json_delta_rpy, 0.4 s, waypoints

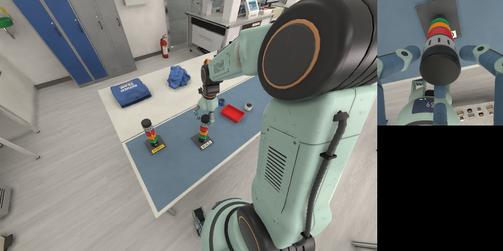R 443 -27 226, -1 0 -100, -44 -90 1, 55, tips 0 -36 147, 31 18 147, -31 18 147. Base. Camera 44 188 730, 59 -18 -79, -29 -96 0

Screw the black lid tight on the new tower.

{"arm": {"position": {"x": 0.2, "y": 0.0, "z": 0.1}, "rotation": {"roll": 0.5, "pitch": 0.0, "yaw": 55.1}, "thumb": {"thumb_x": 0.0, "thumb_y": 0.5, "thumb_z": 0.0}, "index": {"index_x": 0.4, "index_y": 0.0, "index_z": 0.0}, "middle": {"middle_x": 0.5, "middle_y": -0.1, "middle_z": -0.1}}, "base": {"forward": -0.3, "left": 0.1, "turn_left": 0.0}}
